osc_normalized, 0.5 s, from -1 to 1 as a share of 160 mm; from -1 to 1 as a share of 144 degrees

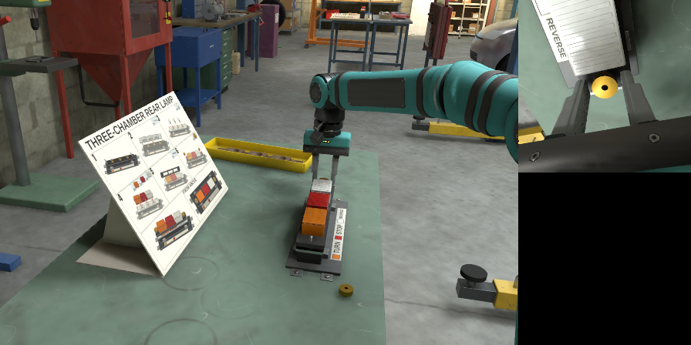R 234 -641 79, 0 0 -100, 92 -39 -1, 34. Camera 604 386 546, -18 -90 -39, -98 18 3

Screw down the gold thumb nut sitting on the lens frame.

[0.000, -0.002, 0.100, 0.001, -0.001, 0.219, 0.99]
